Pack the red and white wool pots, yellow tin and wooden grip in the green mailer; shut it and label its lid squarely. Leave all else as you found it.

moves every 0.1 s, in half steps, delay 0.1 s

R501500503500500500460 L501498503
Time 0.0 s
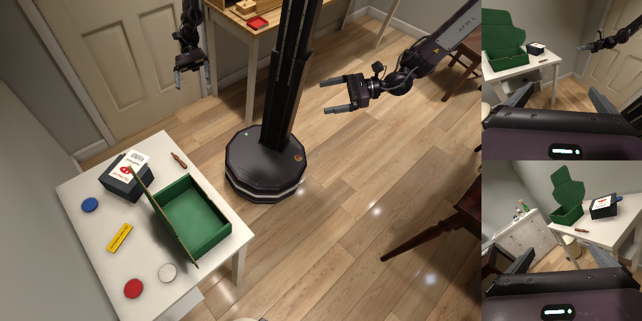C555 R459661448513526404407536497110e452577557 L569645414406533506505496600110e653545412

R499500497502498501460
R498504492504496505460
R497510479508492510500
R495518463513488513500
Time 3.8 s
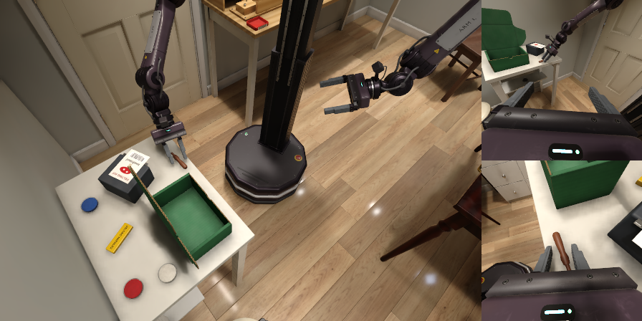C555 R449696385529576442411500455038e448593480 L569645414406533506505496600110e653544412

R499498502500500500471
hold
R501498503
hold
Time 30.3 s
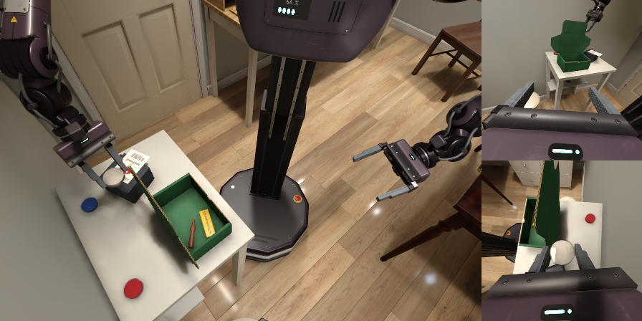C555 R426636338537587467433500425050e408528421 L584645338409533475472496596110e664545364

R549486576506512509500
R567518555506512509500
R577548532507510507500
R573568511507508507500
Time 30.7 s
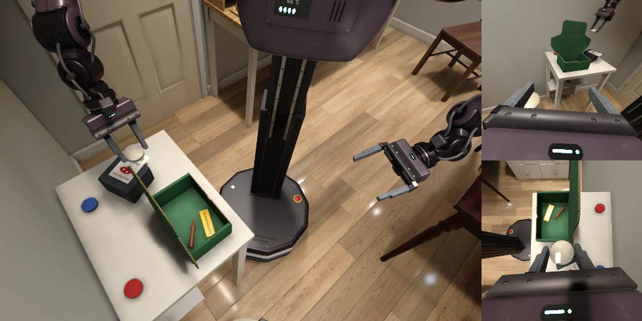C555 R440639351528590468427499432050e410522424 L584645339409533475472496596110e664545364

R564578496507508507500
R555584488507506504500
R549586486507504504500
R545590486504504505500
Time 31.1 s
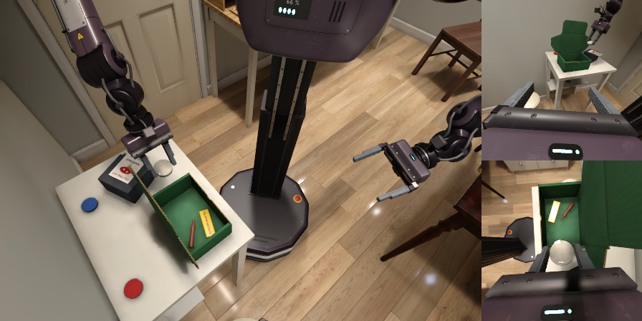C555 R453658348523593472424500435050e406540412 L584645338409533475472496596110e664544364

R537594486502502504500
R530596491503502502500e511582445
R523594491503502502500
R513584491
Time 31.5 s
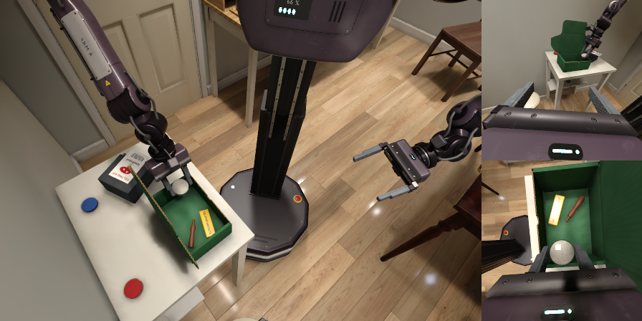C555 R460680345521594474423500436050e408559400 L584645338409533475472496596110e664544364

R508570498
R504550500
R501532503
R499518502
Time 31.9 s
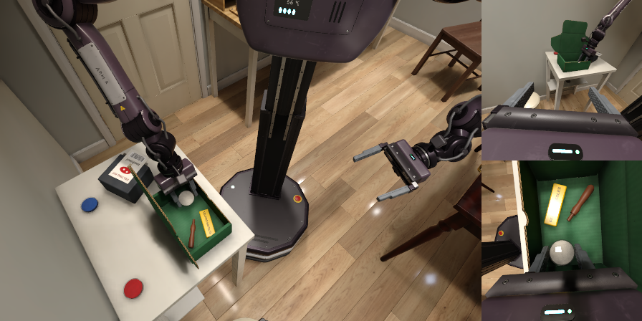C555 R461692344521594474423500436050e411568396 L584645338409533475472496596110e664544364

R499510502
R499506502
R501506503500500500510
R501504503500500500509
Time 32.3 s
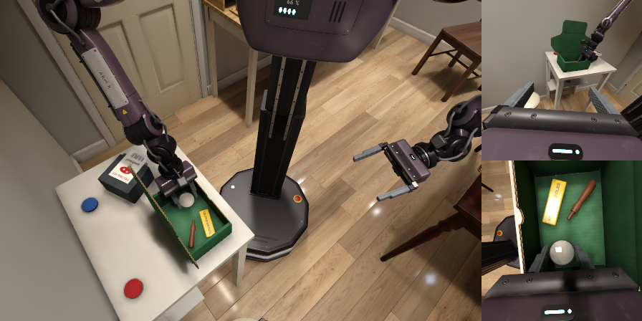C555 R461694344520594474423500436050e412569395 L584645338409533475472496596110e664544364

hold
hold
hold
hold
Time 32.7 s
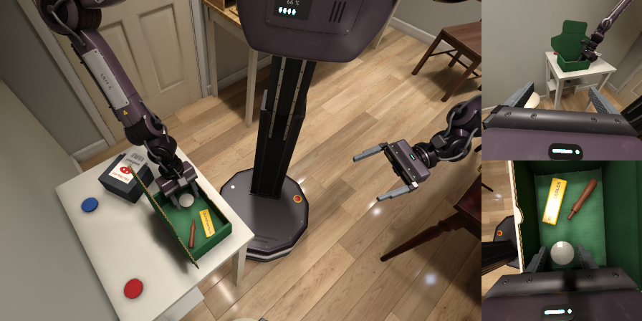C555 R461694344521595475423500436059e412570395 L584645338409533475472496596110e664545364

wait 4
R500500500
hold
hold
R500498500
hold
R501496503
R501486503
R498470503500500500512
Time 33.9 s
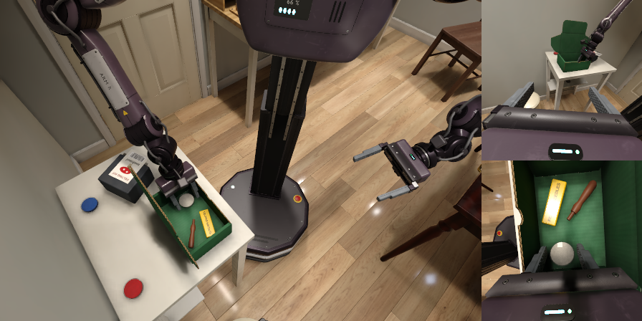C555 R461694344521595475423500436059e412569396 L584645338409533475472496596110e664544364

R495444504
R492422509498500499500
R485408512
R479402518497500498500
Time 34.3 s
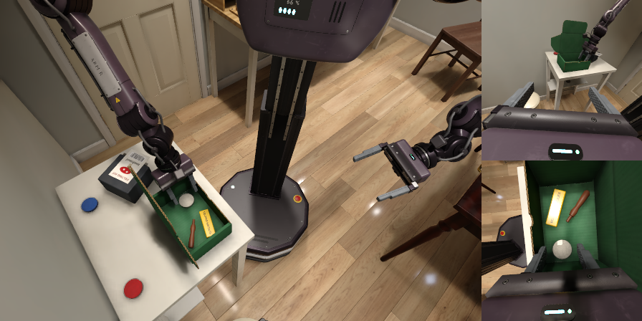C555 R460680345521594474423500437071e407557402 L584645338409533475472496596110e664545364

R472400522495500497500
R465404525495500497500
R458408528494500494500
R452410526493500493500
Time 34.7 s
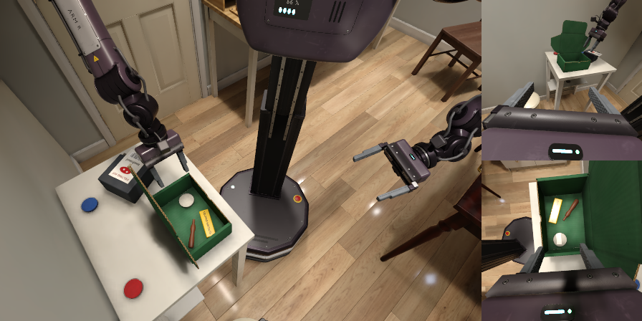C555 R453658350523593471423499437071e406536415 L584645338409533475472496596110e664545364

R442416520491502492500
R434422510491504492500e531424560
R428434487489504491500
R422454462488506490500
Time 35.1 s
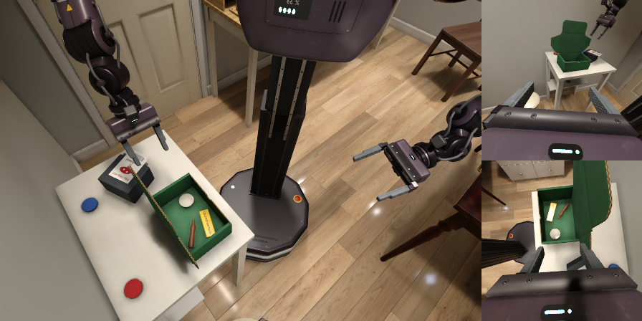C555 R440640353527589464421499438071e412520427 L584645338409533475472496596110e664545364

R427482437489510491500
R440506419489512491500
R455526410491510492500
R466538407492510495500
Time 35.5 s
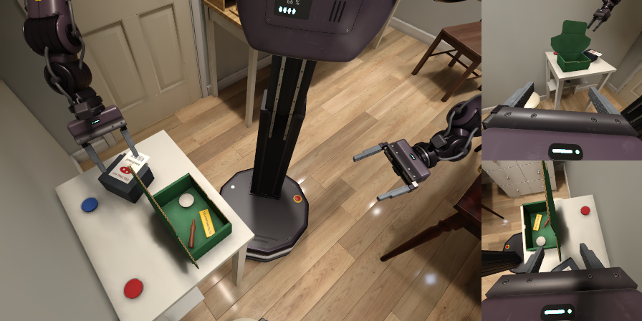C555 R425638338531584455417500444071e409527421 L584645338409533475472496596110e664545364

R482548410492512497500
R491554414494512498500
R501558417495512497500
R508562420494512498500
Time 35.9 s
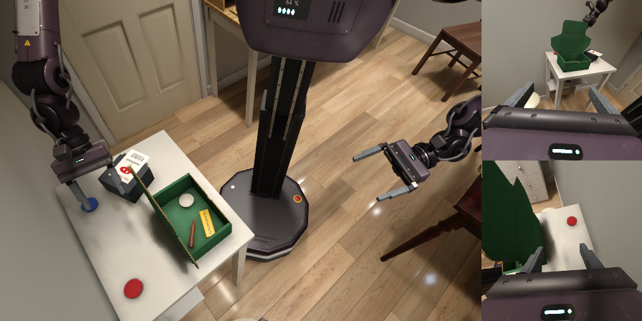C555 R421649317530580448413501451071e405544408 L584645338409533475472496596110e664544364

R513566423494512498500
R517568425496512500500
R521572430496512500500e522570431
R523574434496510500500
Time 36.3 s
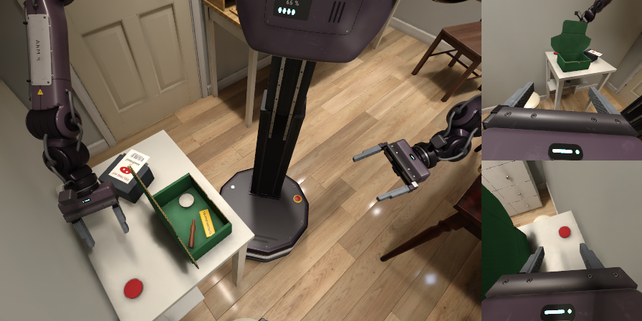C555 R424664299526578443409501459071e409560393 L584645338409533475472496596110e664544364

R520572442497508501500
R518566452497508501500
R513548468497506501500
R508530484
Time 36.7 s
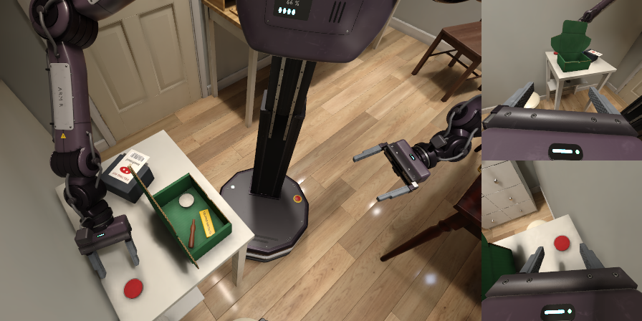C555 R428680286523576439406501465071e416573382 L584645338409533475472496596110e664544364

R503514495
hold
hold
hold
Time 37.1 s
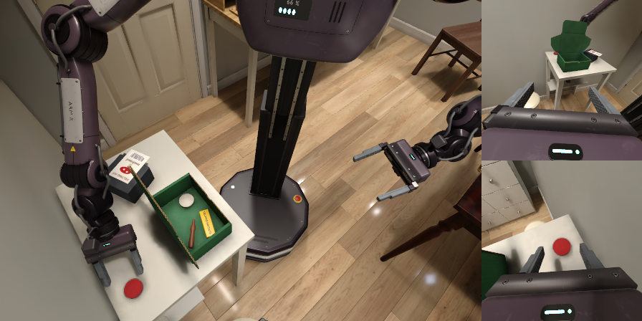C555 R429683285523576439406500465071e418575380 L584645338409533475472496596110e664544364

R502506497500502500500
R506516490
R510530485
R510540480497502501500
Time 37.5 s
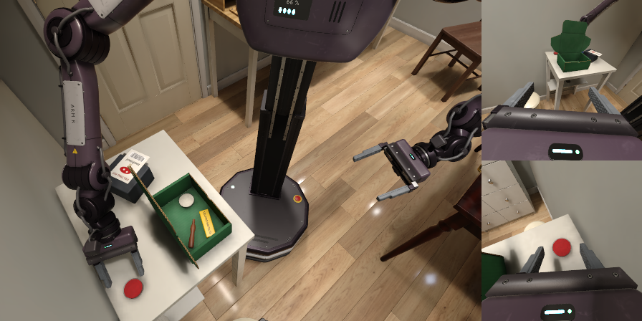C555 R430685283522576439406500466071e421578377 L584645338409533475472496596110e664544364

R508538484
R505530492
R502520497
R501514498
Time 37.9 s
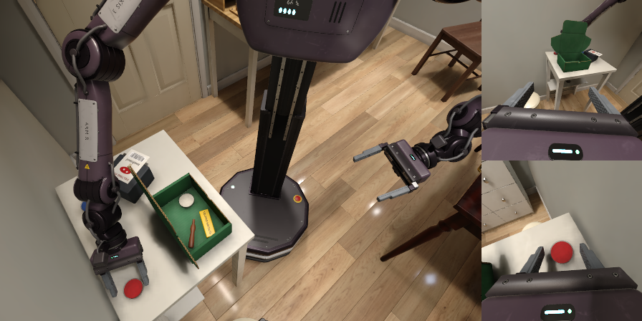C555 R431694280522575438406500467071e428584372 L584645338409533475472496596110e664544364

R500508500
R502506501
hold
hold
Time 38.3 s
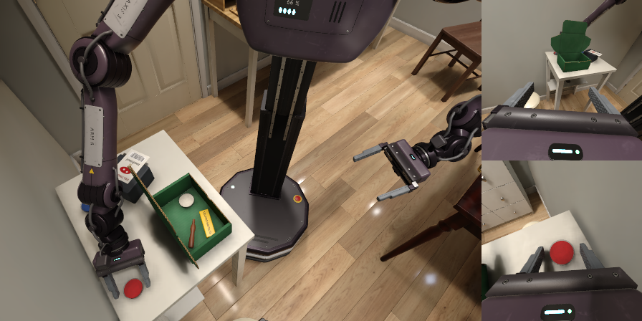C555 R431696279522575438406500467071e429585371 L584645338409533475472496596110e664544364

R499498502500500500475
hold
hold
hold
hold
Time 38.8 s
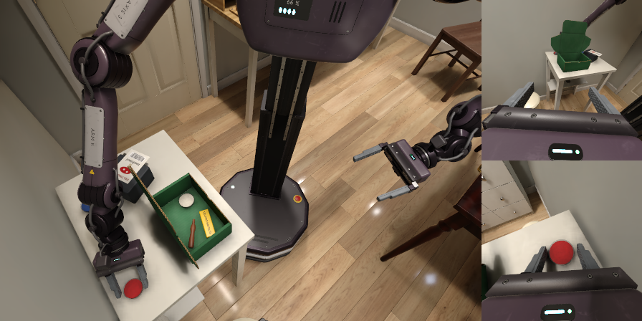C555 R431696279522575438406500467050e430585371 L584645338409533475472496596110e664544364

hold
R501496503
R501486503
R497472508500502500500
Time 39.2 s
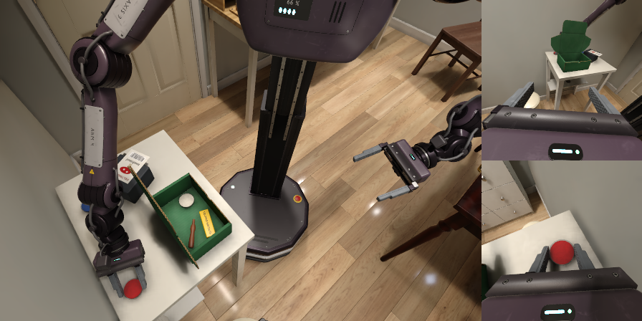C555 R431695279522575438406500467049e428584372 L584645338409533475472496596110e664544364

R494452517501504498500
R490442527501504498500
R488452526501504498500
R492470521
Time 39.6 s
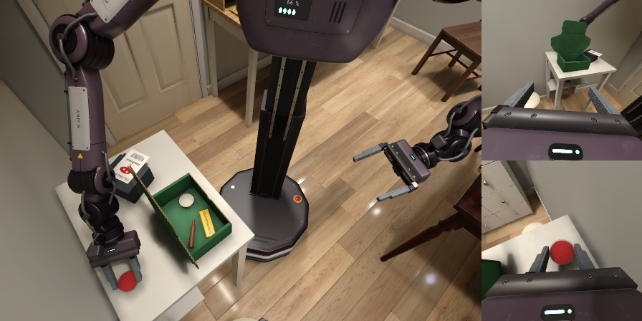C555 R429684284520576438405501470049e419576380 L584645338409533475472496596110e664544364

R497486512
hold
R502498501
hold
